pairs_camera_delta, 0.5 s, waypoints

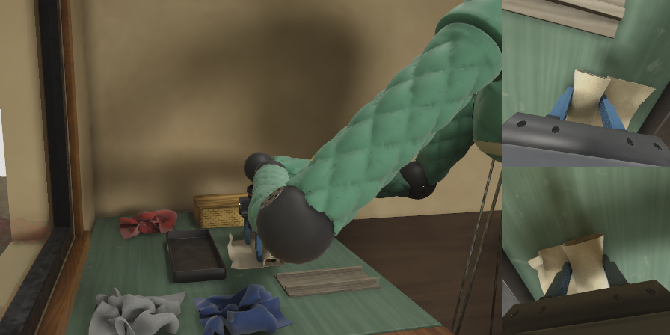R 21 205 1374, -1 98 18, 97 -3 23, 55. L 49 230 1249, -1 98 18, -97 3 -22, 47. Base. Camera 467, 1 -98 -18

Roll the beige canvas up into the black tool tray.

R: position x=+0 y=+0 z=+1 rotation rx=-0.1 ry=+0.0 rz=+0.1 grip=-7 | L: position x=+0 y=-1 z=+0 rotation rx=-0.3 ry=-0.1 rz=+0.1 grip=-3 | base forward=+0 left=+0 turn_left=+0.0
